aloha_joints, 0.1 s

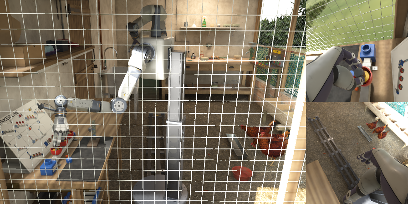R joints -17 142 51 139 -48 98 28, 300 -251 1350, 38 -8 -92, -61 -77 -18, 96, tips 15 -12 123, 21 106 124, 4 106 125, -13 107 122, -28 104 102. L joints 14 25 28 76 -24 -96 103, 400 664 959, 17 17 -97, 71 -70 0, 20, tips 15 -28 125, 24 -62 126, 6 -64 125, -10 -43 56, -22 -41 51. Torso joints 894. Base. Camera -456 1618 1571, 29 -91 -31, -95 -31 1
[0.251, 0.441, 0.481, 1.325, -0.426, -1.681, 1.796, 0.21, 0.015, -0.028, 0.125, 0.024, -0.062, 0.126, 0.006, -0.064, 0.125, -0.010, -0.043, 0.056, -0.022, -0.041, 0.051, -0.305, 2.474, 0.885, 2.427, -0.842, 1.719, 0.483, 1.00, 0.015, -0.012, 0.123, 0.021, 0.106, 0.124, 0.004, 0.106, 0.125, -0.013, 0.107, 0.122, -0.028, 0.104, 0.102, 0.894, 0.000, 0.000, 0.000]

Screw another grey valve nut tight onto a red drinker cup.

[0.251, 0.438, 0.480, 1.310, -0.428, -1.667, 1.803, 0.06, 0.017, -0.044, 0.121, 0.023, -0.054, 0.123, 0.006, -0.057, 0.122, -0.010, -0.043, 0.056, -0.021, -0.041, 0.051, -0.305, 2.475, 0.885, 2.427, -0.842, 1.719, 0.483, 1.00, 0.015, -0.012, 0.123, 0.021, 0.106, 0.124, 0.004, 0.106, 0.125, -0.013, 0.107, 0.122, -0.028, 0.104, 0.102, 0.894, 0.000, 0.000, 0.000]
